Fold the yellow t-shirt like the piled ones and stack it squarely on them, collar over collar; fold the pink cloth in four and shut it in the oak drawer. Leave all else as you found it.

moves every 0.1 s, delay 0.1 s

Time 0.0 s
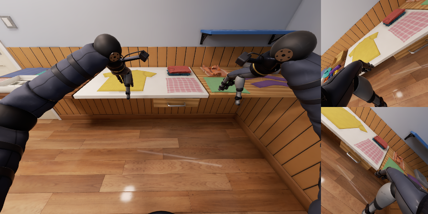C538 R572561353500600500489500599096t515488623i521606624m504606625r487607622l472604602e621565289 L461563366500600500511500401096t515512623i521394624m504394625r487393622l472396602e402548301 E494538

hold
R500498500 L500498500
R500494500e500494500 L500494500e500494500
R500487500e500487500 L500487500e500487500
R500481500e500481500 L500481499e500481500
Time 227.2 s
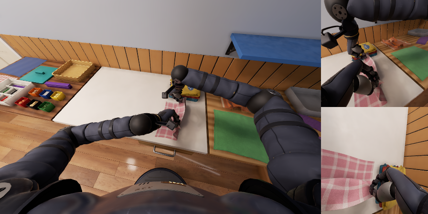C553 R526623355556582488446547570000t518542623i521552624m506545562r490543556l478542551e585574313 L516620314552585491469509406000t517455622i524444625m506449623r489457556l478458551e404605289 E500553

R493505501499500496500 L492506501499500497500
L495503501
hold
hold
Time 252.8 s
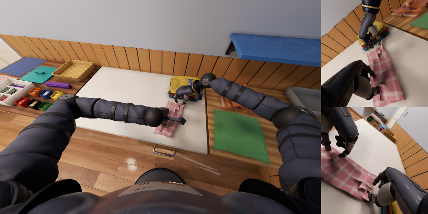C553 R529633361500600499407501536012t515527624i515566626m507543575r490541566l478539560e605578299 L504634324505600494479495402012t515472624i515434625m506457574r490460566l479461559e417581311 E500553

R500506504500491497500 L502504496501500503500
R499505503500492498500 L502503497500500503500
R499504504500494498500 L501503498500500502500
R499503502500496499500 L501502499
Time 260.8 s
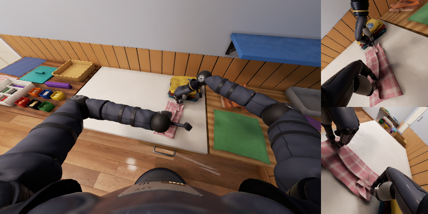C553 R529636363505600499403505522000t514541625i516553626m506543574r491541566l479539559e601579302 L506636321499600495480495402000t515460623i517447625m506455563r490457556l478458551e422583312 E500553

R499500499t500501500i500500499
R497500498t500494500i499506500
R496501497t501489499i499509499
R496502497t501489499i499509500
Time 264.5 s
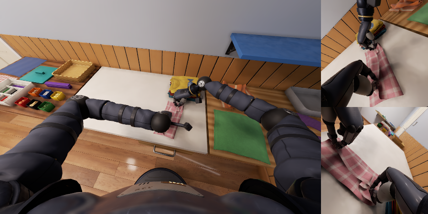C553 R526641361498600500402498522000t515540624i516555625m506543572r490540564l479539558e602584299 L506636321499600495480495402000t515460623i517447625m506455563r490457556l478458551e422583312 E500553

Rt500504501i500496500m500500501
Rt501505500i501494499
Rt500506499i501493498
Rt501507497i501492497m500500499
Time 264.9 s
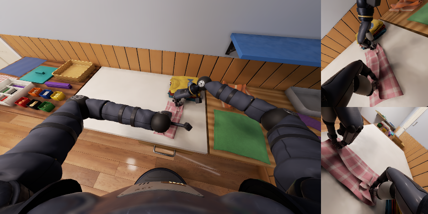C553 R526641361498600500402498522000t515542625i516552626m506544574r490540566l479539560e602584299 L506636321499600495480495402000t515460623i517447625m506455563r490457556l478458551e422583312 E500553

Rt501513495i502487495m500500497r500500497l500500498
Rt503519492i504481492l501500497
Rm500500497r500500497
Rm500500497r500500497l501501497
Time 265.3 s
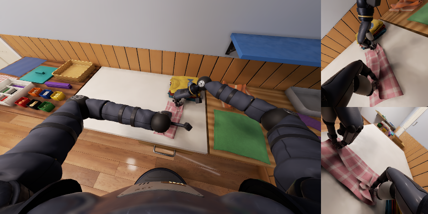C553 R526641361498600500402498522000t514542625i517551626m506544572r490540564l479539558e602584299 L506636321499600495480495402000t515460623i517447625m506455563r490457556l478458551e422583312 E500553

Rm500500497r500500497
Rm500500497r500500497l500500498
Rm500500497r500500497l500500498
R500499500m501500497l500500498
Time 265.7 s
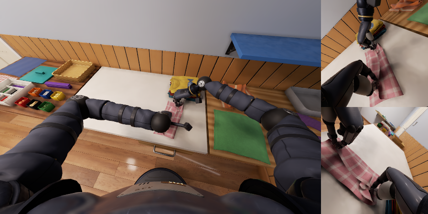C553 R526641361498600500402498522000t513542625i517551626m506544568r490540560l479539555e602584299 L506636321499600495480495402000t515460623i517447625m506455563r490457556l478458551e422583312 E500553

R500498500m501500497r500501497l500501498
R500496500m500500497l500501498
R500494500
R500494500m500501498r500501499l500501499
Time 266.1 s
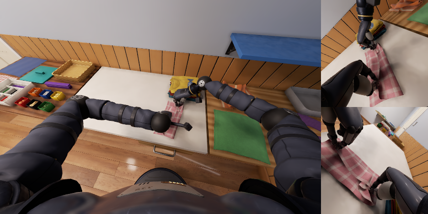C553 R526640361498600500402498522000t513542625i517551626m506544564r490541557l479540552e602583299 L506636321499600495480495402000t515460623i517447625m506455563r490457556l478458551e422583312 E500553

R500495500l500501499
R500495500r500501499l500501499
R500495500r499501499
Rt503513495i503487495m500500501r499501500l500500501
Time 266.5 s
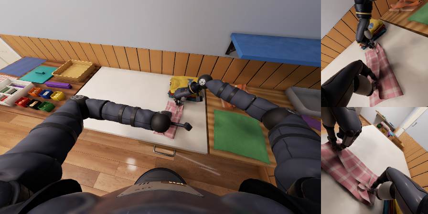C553 R526637361498600500402498522000t513542625i517551626m507545563r490542556l478541551e603582299 L506636321499600495480495402000t515460623i517447625m506455563r490457556l478458551e422583312 E500553

R500499500r500501501
Rt503514495m500500502r500500501l501500501
Rt502512496i499489496m500500499r500501499l500500499
Rt501504499i498497499
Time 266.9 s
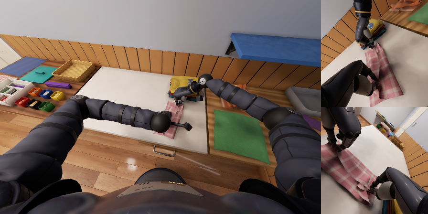C553 R526637361498600500402498522000t514542624i520551626m507545564r490542557l478541552e603582299 L506636321499600495480495402000t515460623i517447625m506455563r490457556l478458551e422583312 E500553

Rt501503499m500499501r500500501l501499501
Ri500497499m500499505r500498504l501499503
Rt501504498i500497499m500499506r500498505l501499504
Rr500499504l500499503
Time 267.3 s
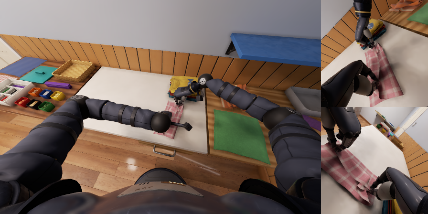C553 R526637361498600500402498522000t514541625i517551626m507544566r490542559l479540553e603582299 L506636321499600495480495402000t515460623i517447625m506455563r490457556l478458551e422583312 E500553

Rt501504498i501498499m500500503l500499503
Rr500500502
Rt501503499i500500499l501500501
Ri500502500m500500502r500499502l501500501
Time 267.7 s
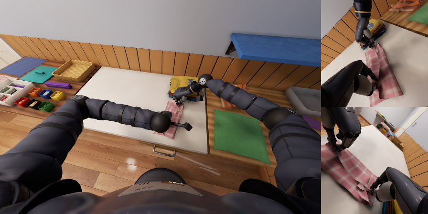C553 R526637361498600500402498522000t514539625i518550625m507544571r490540563l479539557e603582299 L506636321499600495480495402000t515460623i517447625m506455563r490457556l478458551e422583312 E500553

Rl501500501
Rm500500502l500500502
Rr500500501
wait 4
Rt501503499
hold
hold
hold
Rt501504498
hold
Rt500505499i500501500
Rt500506499i500500499m500500499r500500499l500500499
Rm500500498r500500498l500500498
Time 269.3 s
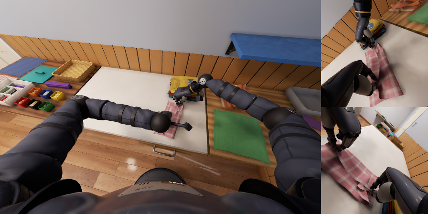C553 R526637361498600500402498522000t514539624i518549625m507544572r490540565l478539559e603582299 L506636321499600495480495402000t515460623i517447625m506455563r490457556l478458551e422583312 E500553

R501499499t501500499i500506501m500500499r500500499l501500499 L501497499
R501498499t501488500i499520503m500500501r500500501l501500501 L503495498
R501496499500501499500t501481499i499521501m500500503r500500502l500500502 L504493496
R501495499t500483500i497523501r500500502l500500502 L505492496
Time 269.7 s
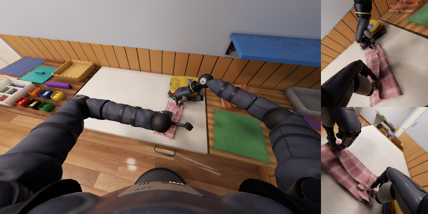C553 R527636361498600500403498522008t514530624i517563628m507543573r490540565l479539558e603582299 L507634320499600495480495402000t515460623i517447625m506455563r490457556l478458551e423582313 E500553

R502495499i498512498 L505491496
R503495499t500497500i498504498r500500501 L506490495
R503495499500501500500t501500500 L507490495
R502495498 L507489494
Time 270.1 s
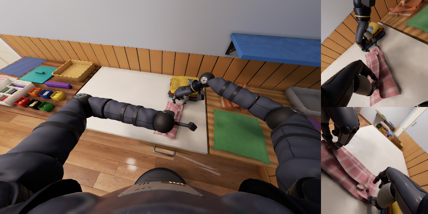C553 R528634361499600500403499523023t514520624i515573626m507544574r490540566l479539560e605581299 L510630318499600495480495402000t515460623i517447625m506455563r490457556l478458551e426582314 E500553

R502494498t500501500 L508489494
R502494498500501499500t500501500 L508490494
R502494499i500499500 L509490494
R502495499t500501500 L509490494
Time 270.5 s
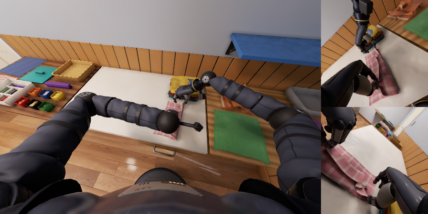C553 R529632360499600500403499524021t515521624i515572625m507544574r490540566l479539560e606579298 L513625316499600495480495402000t515460623i517447625m506455563r490457556l478458551e431581315 E500553

R502494498500501500500 L509490494
R503494498 L508490495
R503495499500501499500 L508491495e511494503
R502495499 L508492495
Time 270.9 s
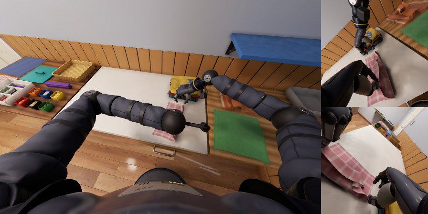C553 R530629359500600500403500525021t515522624i515572625m507544574r490540566l479539560e607578298 L517621313499600495480495402000t515460623i517447625m506455563r490457556l478458551e436579316 E500553

R501495499 L508493495
R501496499500501500500 L507494495
R501496499 L506495496
R501497499 L505496497
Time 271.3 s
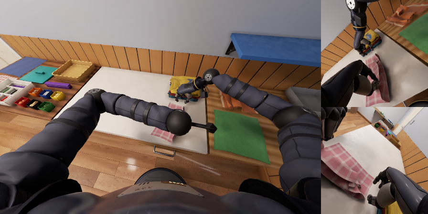C553 R530628359500600500404500526021t515522624i515572625m507544574r490540566l479539560e608577297 L520619312499600495480495402000t515460623i517447625m506455563r490457556l478458551e440578317 E500553

L503497498
hold
hold
hold
R502499499500500501500 L499497501501500498500
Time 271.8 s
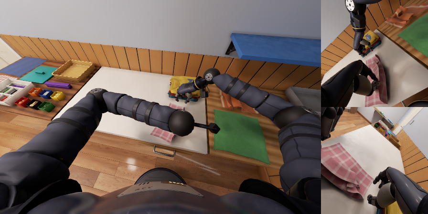C553 R531627359500600500404500526021t515522624i515572625m507544574r490540566l479539560e608577297 L521618311499600495480495402000t515460623i517447625m506455563r490457556l478458551e441578317 E500553

R503498499501501503500 L499493503502500496500
R504498499501501504500 L499490504502500495500
R504498499501500504500 L499489504502500495500
R505499499500500505500 L499488504502500494500
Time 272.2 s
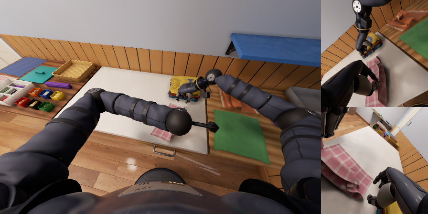C553 R532627359496600501404496527021t515522624i515572625m507544574r490540566l479539560e610578295 L521615312504600497480498402000t515460623i517447625m506455563r490457556l478458551e438577317 E500553

R506498499500501505500 L499487505502500494500
R507497499501502505500 L499486506502500493500
R507498498501501506500 L499485506502500493500
R507498498501501507500 L498484506503500492500
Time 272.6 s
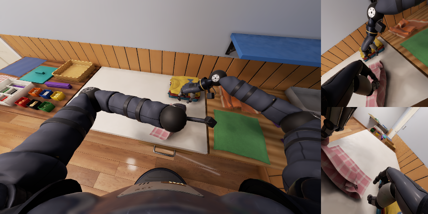C553 R534626358489599502405489529021t515522624i515572625m507544574r490540566l479539560e613579291 L521609315514599500480503402000t515460623i517447625m506455563r490457556l478458551e433577317 E500553

R507498498501501507500 L499483507503500492500e486493501
R507498498501501507500 L498483508503500492500e486494500
R508497498501501507500 L499483508503501492500
R508497499501501507500 L498483508503501491500
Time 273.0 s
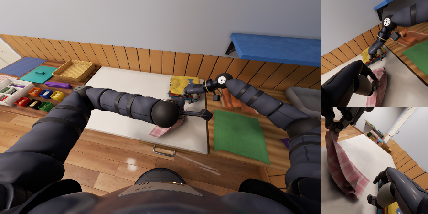C553 R537625357478598504407478529021t515522624i515572625m507544574r490540566l479539560e616580286 L521602318525597505481510402000t515460623i517447625m506455563r490457556l478458551e427575317 E500553

R508498498501501507500 L498482508503501491500
R508498498501501507500 L498482508503501492500
R508497498501501507500 L499483508502501493500
R508497499501501507500 L499484509502501493500
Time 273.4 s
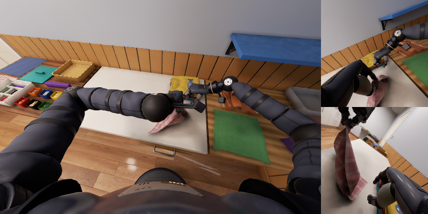C553 R540623357468595506410468531021t515522624i515572625m507544574r490540566l479539560e619582282 L521594322537593508481516403000t515460623i517447625m506455563r490457556l478458551e422574315 E500553

R508498498501501507500e505501491 L499483509502501493500
R508498498501501507500 L499484509503501493500
R507498498501501507500 L499484509503502493500
R507498499501501507500 L499485508502502493500e488497497
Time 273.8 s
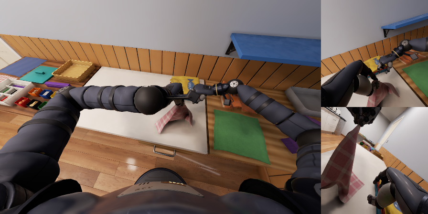C553 R543622356459591508415459531021t515522624i515572625m507544574r490540566l479539560e621583278 L521587326546588511481522404000t515460623i517447625m506455563r490457556l478458551e417574314 E500553

R507498499501501506500 L499485508502501493500
R507498499501501506500 L499487508502501494500
R506498499500501505500 L499488508502501495500
R505499498500501505500 L499489507502501495500
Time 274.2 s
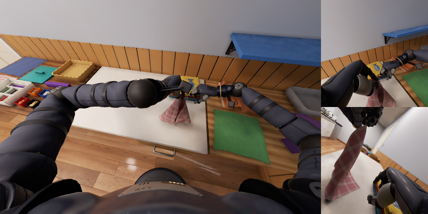C553 R546621356451586510419450532021t515522624i515572625m507544574r490540566l479539560e622585275 L520580329554583512481526405000t515460623i517447625m506455563r490457556l478458551e413573313 E500553

R504498499501501505500 L499489506501501495500
R504499498501501504500 L499491506501501496500
R504499499500500503500 L499493505501500497500
R502500499500500502500 L500496502501500498500
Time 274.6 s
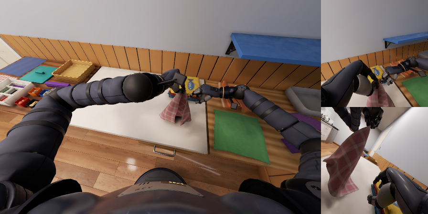C553 R547620355446583511423445533021t515522624i515572625m507544574r490540566l479539560e622586272 L520576332559579513481529406000t515460623i517447625m506455563r490457556l478458551e411573312 E500553

L500498501
hold
hold
hold
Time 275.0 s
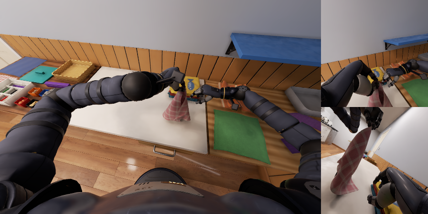C553 R548620355445582511424444533021t515522624i515572625m507544574r490540566l479539560e622587272 L520575333560579513482530406000t515460623i517447625m506455563r490457556l478458551e411573312 E500553

hold
hold
hold
hold
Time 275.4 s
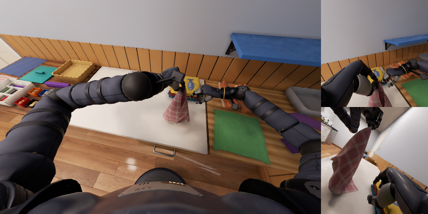C553 R548620355445582511424444533021t515522624i515572625m507544574r490540566l479539560e622586272 L520575333560579514482530406000t515460623i517447625m506455563r490457556l478458551e411573312 E500553

hold
hold
hold
hold
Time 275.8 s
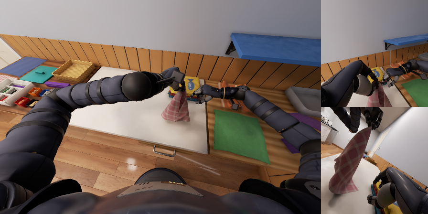C553 R548620355445582511424444533021t515522624i515572625m507544574r490540566l479539560e622586272 L520575333560579514482530406000t515460623i517447625m506455563r490457556l478458551e411573312 E500553

hold
hold
hold
hold
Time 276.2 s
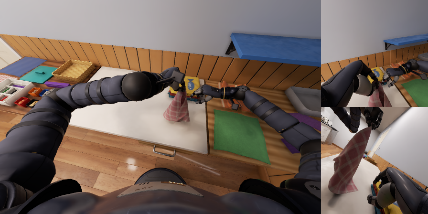C553 R548620355445582511424444533021t515522624i515572625m507544574r490540566l479539560e622586272 L520575333560579514482530406000t515460623i517447625m506455563r490457556l478458551e411573312 E500553

hold
hold
hold
hold
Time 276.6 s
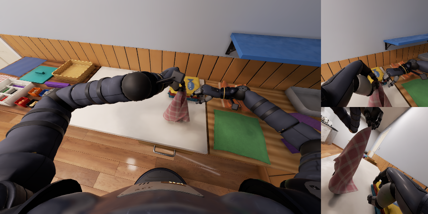C553 R548620355445582511424444533021t515522624i515572625m507544574r490540566l479539560e622587272 L520575333560579514482530406000t515460623i517447625m506455563r490457556l478458551e411573312 E500553

hold
hold
hold
hold
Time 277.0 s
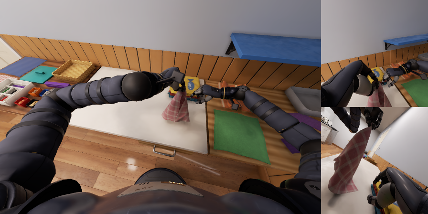C553 R548620355445582511424444533021t515522624i515572625m507544574r490540566l479539560e622587272 L520575333560579514482530406000t515460623i517447625m506455563r490457556l478458551e411573312 E500553

hold
hold
hold
hold
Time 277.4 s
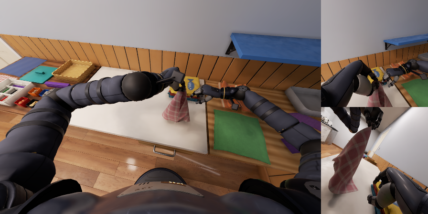C553 R548620355445582511424444533021t515522624i515572625m507544574r490540566l479539560e622586272 L520575333560579514482530406000t515460623i517447625m506455563r490457556l478458551e411573312 E500553

hold
hold
hold
hold
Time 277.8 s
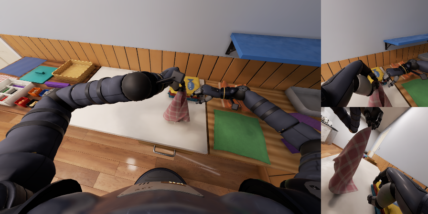C553 R548620355445582511424444533021t515522624i515572625m507544574r490540566l479539560e622586272 L520575333560579514482530406000t515460623i517447625m506455563r490457556l478458551e411573312 E500553

hold
hold
hold
hold
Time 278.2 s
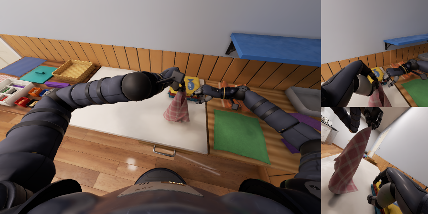C553 R548620355445582511424444533021t515522624i515572625m507544574r490540566l479539560e622586272 L520575333560579514482530406000t515460623i517447625m506455563r490457556l478458551e411573312 E500553

hold
hold
hold
hold
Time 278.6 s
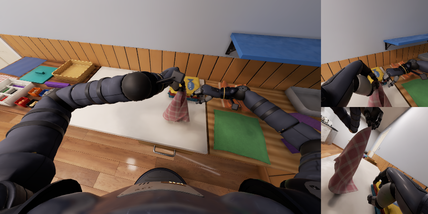C553 R548620355445582511424444533021t515522624i515572625m507544574r490540566l479539560e622586272 L520575333560579514482530406000t515460623i517447625m506455563r490457556l478458551e411573312 E500553

hold
hold
hold
hold
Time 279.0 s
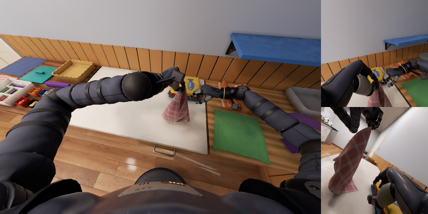C553 R548620355445582511424444533021t515522624i515572625m507544574r490540566l479539560e622586272 L520575333560579514482530406000t515460623i517447625m506455563r490457556l478458551e411573312 E500553

hold
hold
hold
hold
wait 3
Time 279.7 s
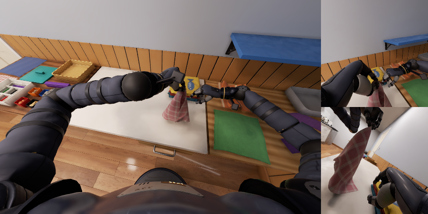C553 R548620355445582511424444533021t515522624i515572625m507544574r490540566l479539560e622586272 L520575333560579514482530406000t515460623i517447625m506455563r490457556l478458551e411573312 E500553

hold
hold
hold
hold
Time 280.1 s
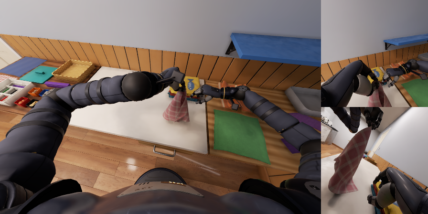C553 R548620355445582511424444533021t515522624i515572625m507544574r490540566l479539560e622586272 L520575333560579514482530406000t515460623i517447625m506455563r490457556l478458551e411573312 E500553

hold
hold
hold
L500497500499499500500
L501494500498498500500
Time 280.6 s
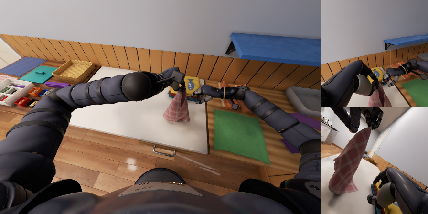C553 R548620355445582511424444533021t515522624i515572625m507544574r490540566l479539560e622587272 L520575333560579513482530406000t515460623i517447625m506455563r490457556l478458551e411573312 E500553

L501492500498497499500
L501491500497497499500
L501489500497496500500
L501487500497496500500
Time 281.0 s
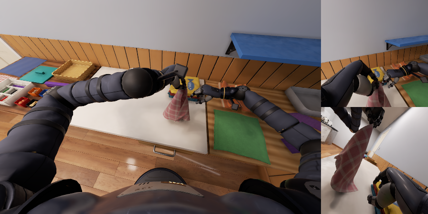C553 R548620355445582511424444533021t515522624i515572625m507544574r490540566l479539560e622586272 L521572333561579513486526405000t515460623i517447625m506455563r490457556l478458551e414571314 E500553

L501487501496495499500e509488505
L502488501496495499500e509488505
L502488501496495500500
L501488500496496500500
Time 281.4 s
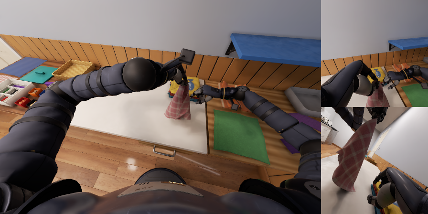C553 R548621355445582511424444533021t515522624i515572625m507544574r490540566l479539560e622587272 L521567333560579513493521403000t515460623i517447625m506455563r490457556l478458551e418567316 E500553

L501488500497496499500
L501490501497496499500
L501491501498497500500
L501493500498498500500
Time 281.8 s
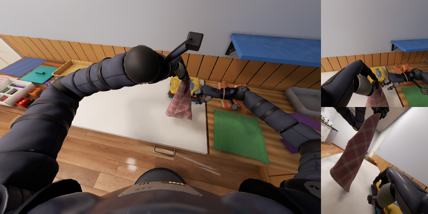C553 R548621355445582511424444533021t515522624i515572625m507544574r490540566l479539560e622587272 L522562333560579513499516401000t515460623i517447625m506455563r490457556l478458551e421564318 E500553

L500496500
hold
hold
hold
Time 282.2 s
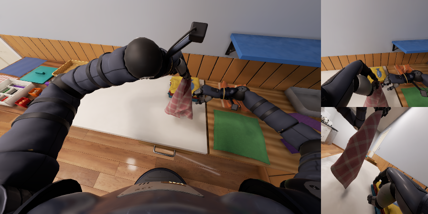C553 R548621355445582511424444533021t515522624i515572625m507544574r490540566l479539560e622587272 L522561333560579512501515401000t515460623i517447625m506455563r490457556l478458551e422563318 E500553

hold
hold
hold
hold
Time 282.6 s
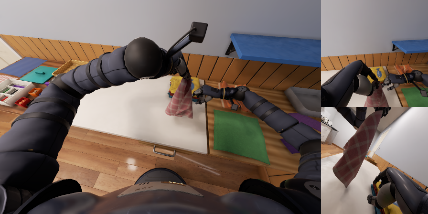C553 R548621355445582511424444533021t515522624i515572625m507544574r490540566l479539560e622587272 L522561333560579512500515401000t515460623i517447625m506455563r490457556l478458551e422563318 E500553

hold
hold
hold
hold
